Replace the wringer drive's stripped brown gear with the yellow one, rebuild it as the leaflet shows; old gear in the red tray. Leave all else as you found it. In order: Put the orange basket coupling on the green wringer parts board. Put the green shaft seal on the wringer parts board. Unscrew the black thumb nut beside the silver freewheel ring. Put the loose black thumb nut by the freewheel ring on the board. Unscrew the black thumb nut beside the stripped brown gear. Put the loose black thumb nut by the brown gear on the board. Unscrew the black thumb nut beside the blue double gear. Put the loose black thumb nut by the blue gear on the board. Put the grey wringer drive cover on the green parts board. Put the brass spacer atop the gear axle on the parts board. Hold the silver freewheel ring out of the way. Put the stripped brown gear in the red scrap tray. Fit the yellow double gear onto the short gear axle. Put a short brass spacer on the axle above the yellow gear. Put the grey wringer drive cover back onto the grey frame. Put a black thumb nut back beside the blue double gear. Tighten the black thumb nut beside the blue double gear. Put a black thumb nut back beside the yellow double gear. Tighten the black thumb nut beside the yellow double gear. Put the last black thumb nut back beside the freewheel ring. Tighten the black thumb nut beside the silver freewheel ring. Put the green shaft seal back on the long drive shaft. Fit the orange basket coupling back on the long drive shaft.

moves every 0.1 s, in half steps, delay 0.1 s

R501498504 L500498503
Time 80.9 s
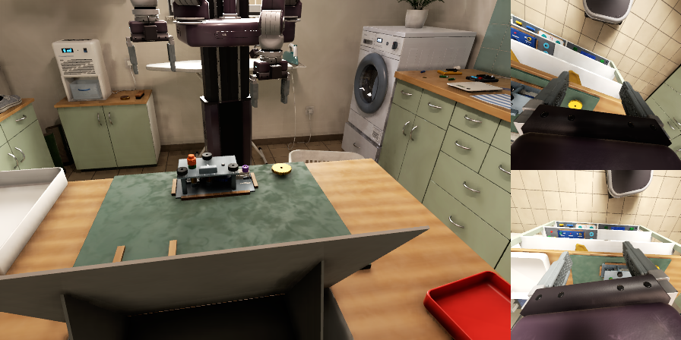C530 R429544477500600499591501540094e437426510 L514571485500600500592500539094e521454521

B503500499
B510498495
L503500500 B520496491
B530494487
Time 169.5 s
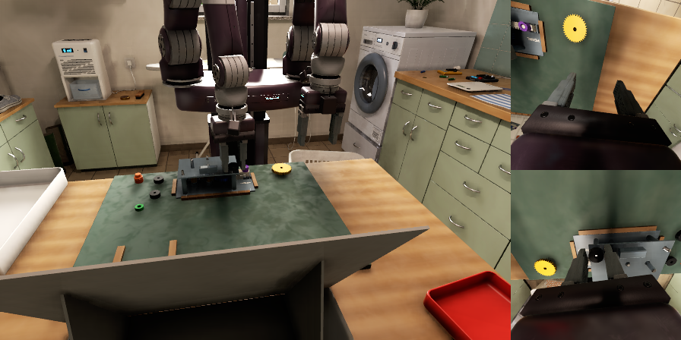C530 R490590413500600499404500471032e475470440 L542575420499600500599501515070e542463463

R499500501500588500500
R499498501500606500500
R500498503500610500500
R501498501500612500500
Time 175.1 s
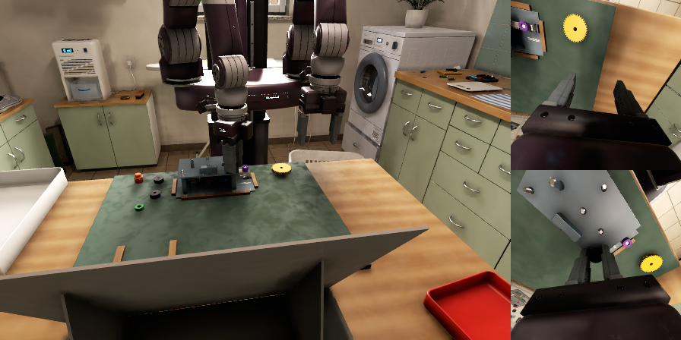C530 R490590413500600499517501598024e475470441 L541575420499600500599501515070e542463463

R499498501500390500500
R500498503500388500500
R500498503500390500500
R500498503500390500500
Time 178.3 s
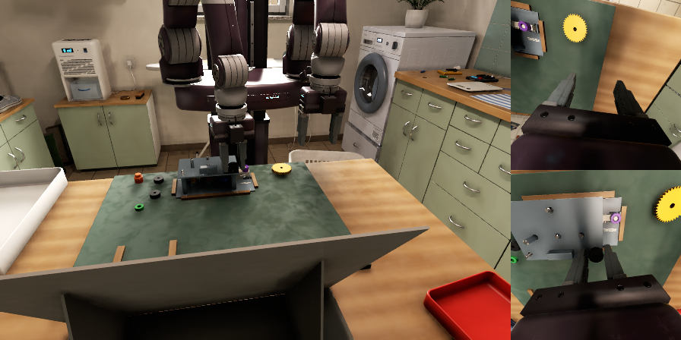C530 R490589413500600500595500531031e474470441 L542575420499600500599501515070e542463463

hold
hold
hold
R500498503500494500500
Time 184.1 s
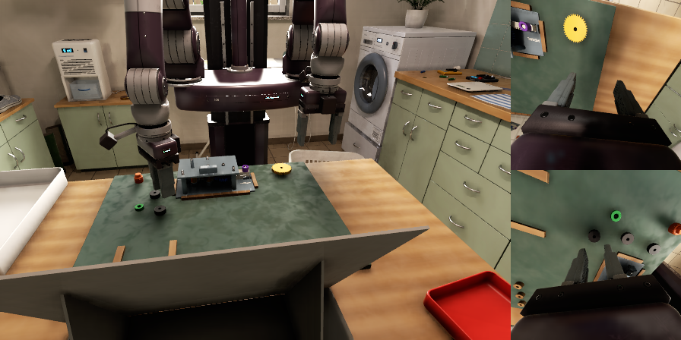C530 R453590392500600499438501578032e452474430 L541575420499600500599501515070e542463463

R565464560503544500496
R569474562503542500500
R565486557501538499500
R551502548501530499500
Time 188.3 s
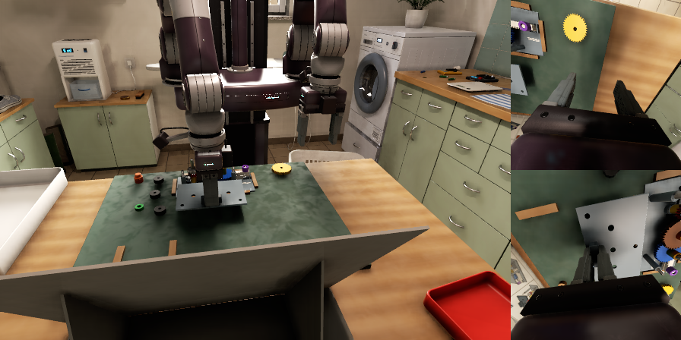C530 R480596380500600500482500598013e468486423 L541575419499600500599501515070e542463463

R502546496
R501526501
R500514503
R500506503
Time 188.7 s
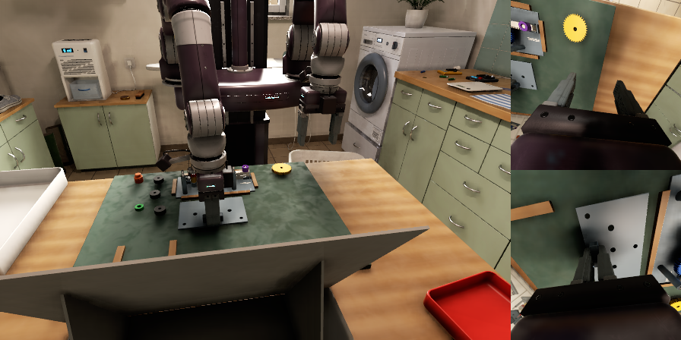C530 R480604380500600499482501598013e468491420 L541575420499600500599501515070e542463463

hold
R500500503
hold
hold
R499500501500502500514
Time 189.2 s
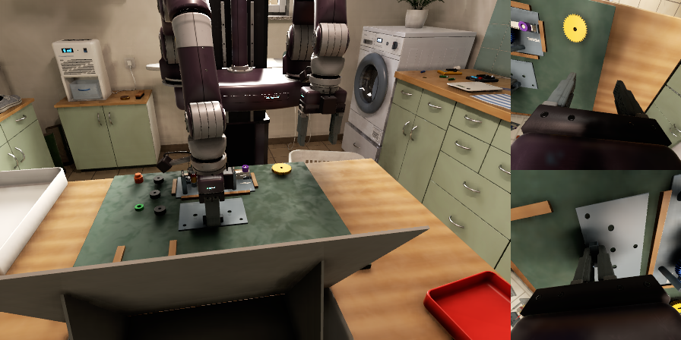C530 R480604380500600500481500598013e469491420 L541575420499600500599501515070e542463463

hold
R499498501499500499500
R500498503
R500488503
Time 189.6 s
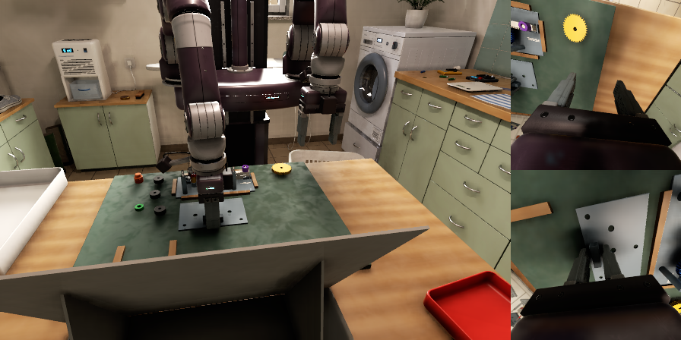C530 R480604380500600499482501598027e468491420 L541575420499600500599501515070e542463463

R501470501
R498454510500510500500
R496450525500530500500
R493448546500556500500
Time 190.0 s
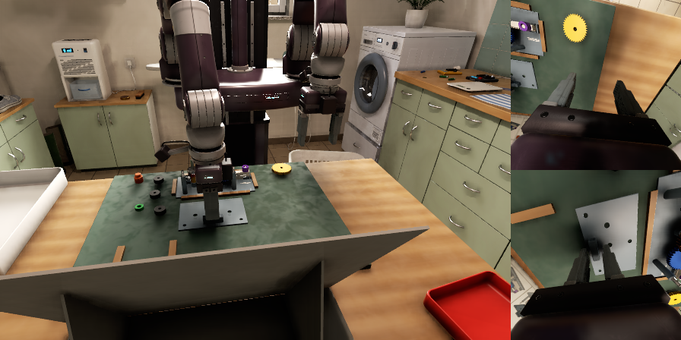C530 R480596382500600499492501600027e467484424 L541575419499600500599501515070e542463463

R489448569501582501500
R484452581501598501500
R482460588501604499500
R482472591501604499497
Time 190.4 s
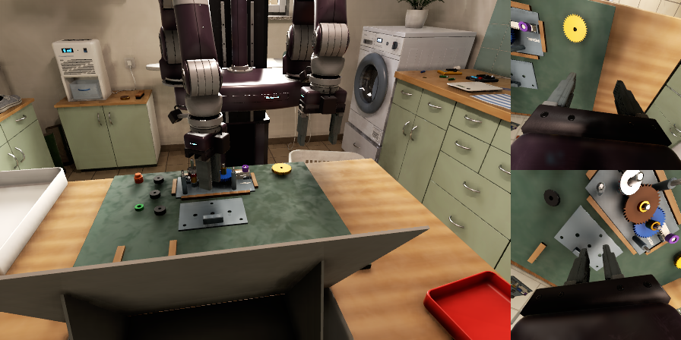C530 R477587395500600498548502588027e466474433 L542575420499600500599501515070e542463463

R482484594503606500500
R482498588503596500500
R486512574503578500500
R490518549501550501500
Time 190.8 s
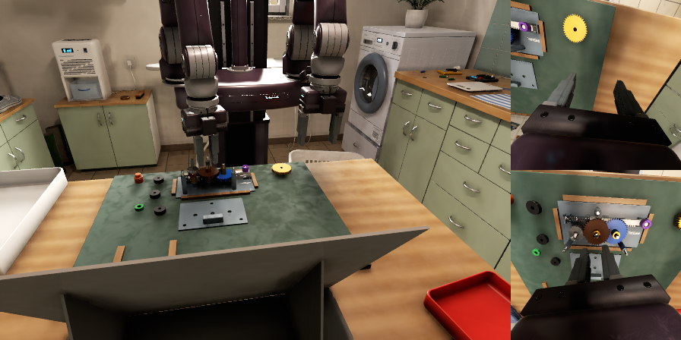C530 R474586416500600499596500528024e464466444 L541575420499600500599501515070e542463463

R496518522501522501500
R500512508501506499500
R500506503
R499502501
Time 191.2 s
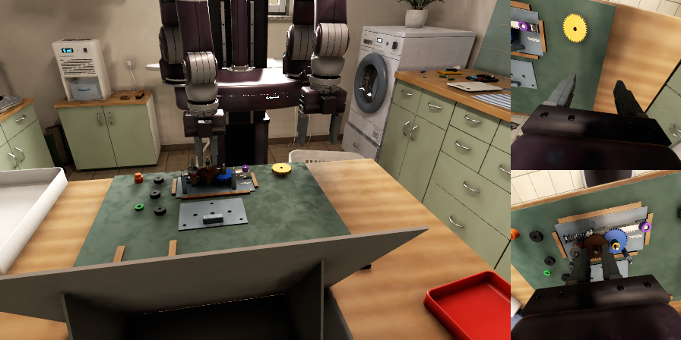C530 R473589418500600499598500518024e464467444 L542575419499600500599501515070e542463463

R500500503
hold
hold
hold
R500514500
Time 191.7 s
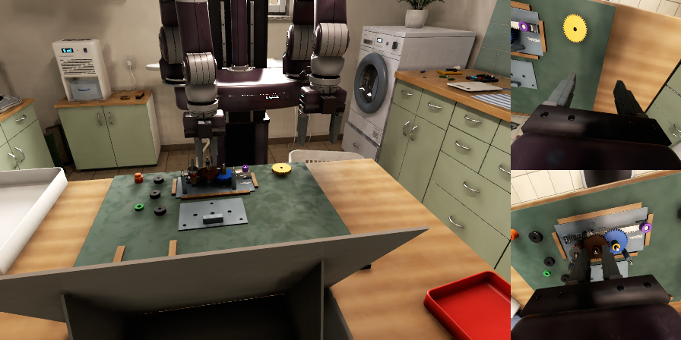C530 R473589418500600499598500518024e464467443 L541575420499600500599501515070e542463463

R500528503499498501500
R500524503
R501510501
R500502503
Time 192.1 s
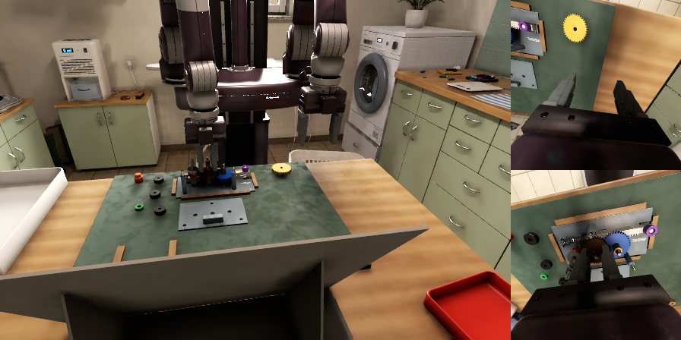C530 R473594418500600499598501519024e466471440 L542575419499600500599501515070e542463463

hold
hold
R499498501500500500476
hold
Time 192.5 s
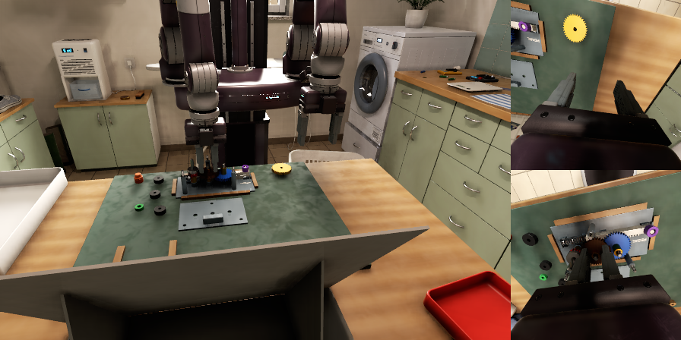C530 R473594418500600499598501519024e466471440 L541575420499600500599501515070e542463463

hold
hold
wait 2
R501480501
R501460501
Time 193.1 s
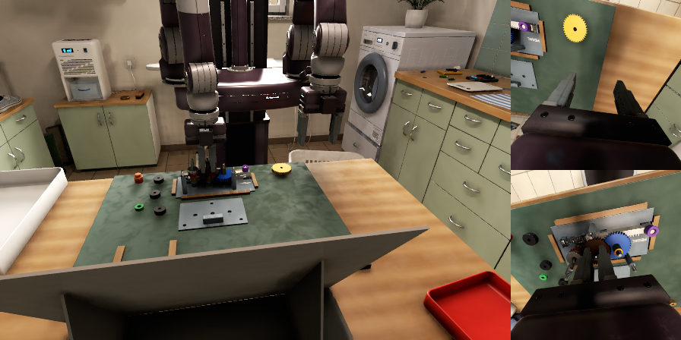C530 R473594418500600499598501519013e465470441 L541575420499600500599501515070e542463463

R497450503
R490450501
R465464497
R437480489
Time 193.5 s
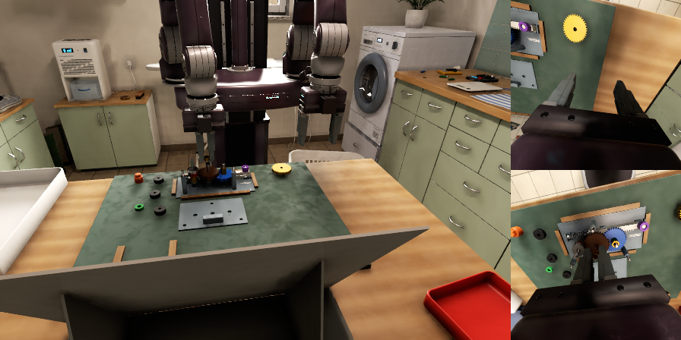C530 R472584418500600499598500519013e461463448 L542575420499600500599501515070e542463463

R413496484
R399508483
R399526483
R406542485
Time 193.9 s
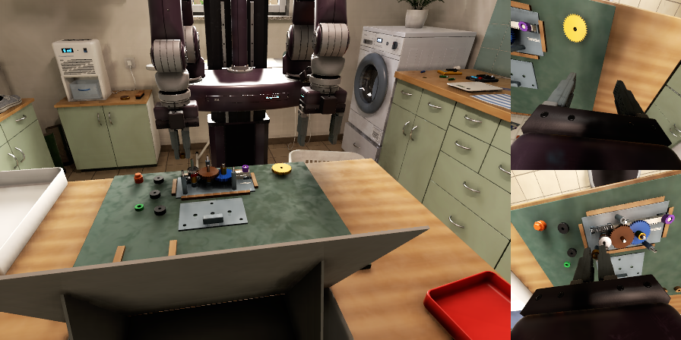C530 R456583415501600499598499519013e452463446 L541575419499600500599501515070e542463463

R413556487
R419564487499500501500
R433564491
R449558494
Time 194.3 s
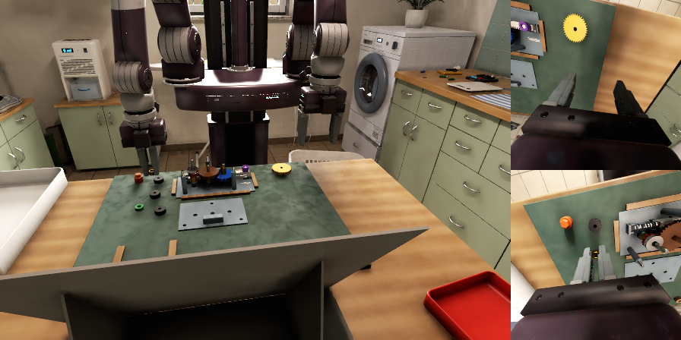C530 R437594411501600500598499519013e440472436 L541575419499600500599501515070e542463463

R475542499
R493526501
R500514503
R501508501
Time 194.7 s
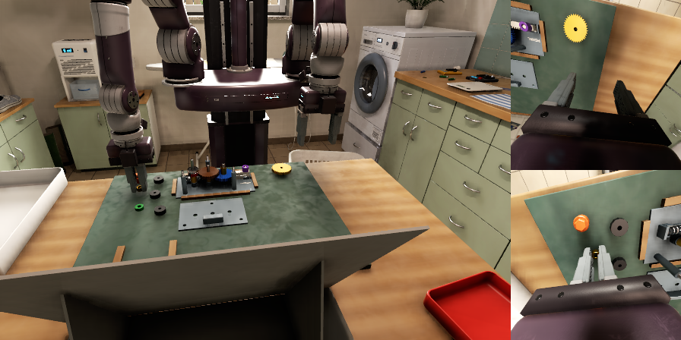C530 R430604410500600499598500519013e435480430 L541575419499600500599501515070e542463463

hold
hold
R501500501500500500510
hold
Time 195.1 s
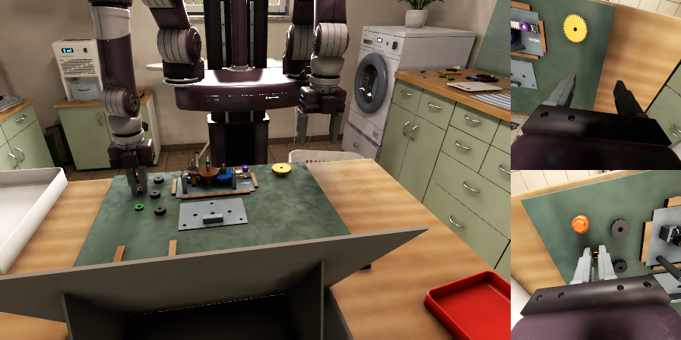C530 R430605410500600499598500519013e435481430 L541575420499600500599501515070e542463463

hold
hold
R500494503
R501478504
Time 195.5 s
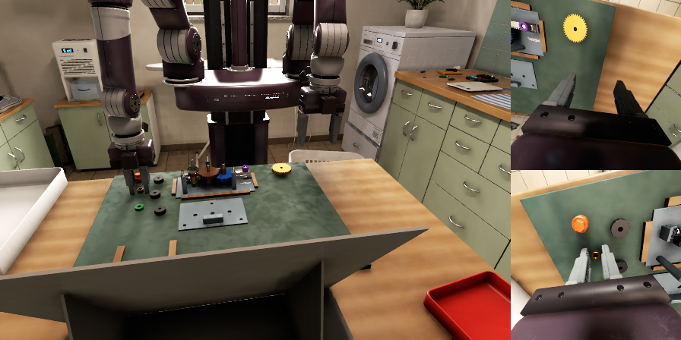C530 R430605410500600499598500519023e435481430 L541575419499600500599501515070e542463463

R507458505500500500503
R528444507
R549438510500500500505
R569434514
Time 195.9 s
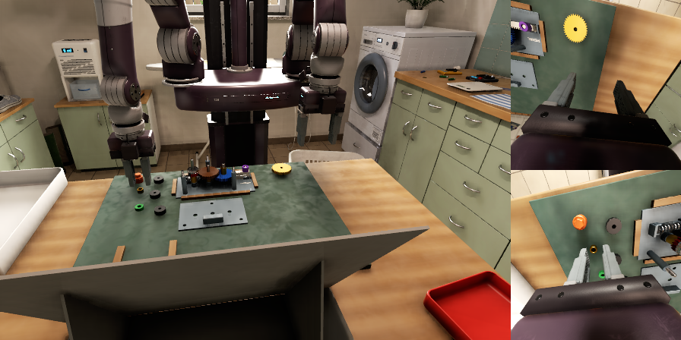C530 R434596411500600499598500519030e440472436 L541575420499600500599501515070e542463463

R583434517500500500504
R592444519
R597458521501500499503
R587480519
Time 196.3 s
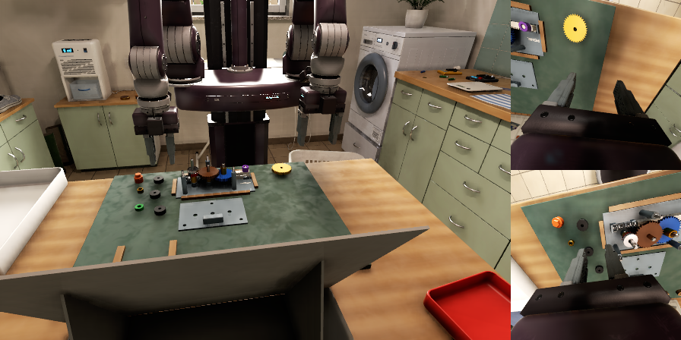C530 R449584414499600498598502519034e449464445 L541575420499600500599501515070e542463463

R570498515
R539508508
R514510504
R501508501
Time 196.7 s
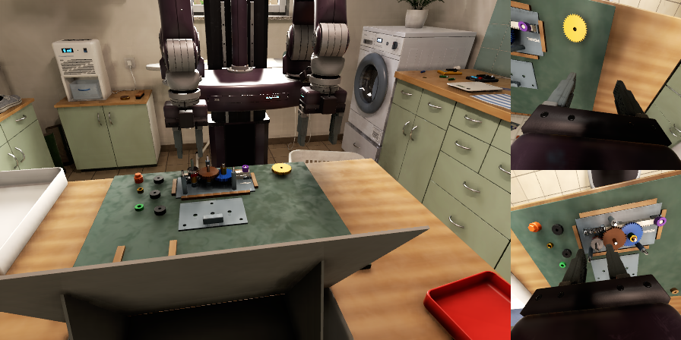C530 R463583417499600499598501519037e457463447 L542575420499600500599501515070e542463463

R500504503
R500502503
hold
hold
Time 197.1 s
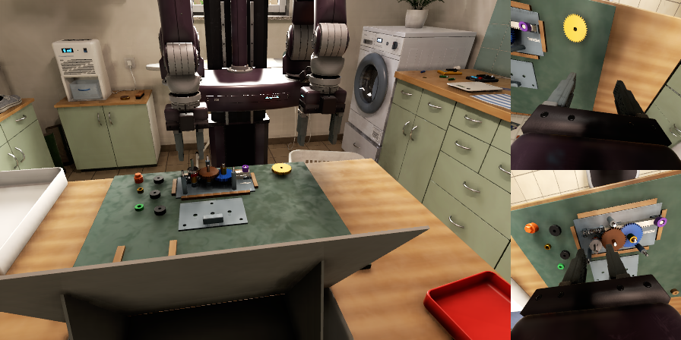C530 R464584417500600499598500519037e457464446 L541575420499600500599501515070e542463463

hold
R501516501
R500532503500502500500
R500538503
